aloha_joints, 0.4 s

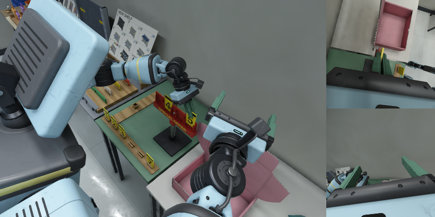R joints 23 118 12 121 55 -7 -104, 513 -305 611, 89 44 -7, 43 -89 -13, 110. L joints 100 7 -68 59 -91 78 -34, 606 -49 297, 6 -51 -86, -99 -12 0, 3. Torso joints 470. Base. Camera 157 -479 974, 40 56 -73, 82 -57 1
[1.743, 0.115, -1.186, 1.023, -1.589, 1.361, -0.602, 0.03, 0.400, 2.068, 0.205, 2.119, 0.956, -0.122, -1.818, 1.00, 0.470, 0.000, 0.000, 0.000]

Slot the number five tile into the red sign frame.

[1.726, 0.117, -1.192, 1.025, -1.596, 1.345, -0.608, 0.00, 0.400, 2.068, 0.205, 2.119, 0.956, -0.122, -1.818, 1.00, 0.470, 0.000, 0.000, 0.000]
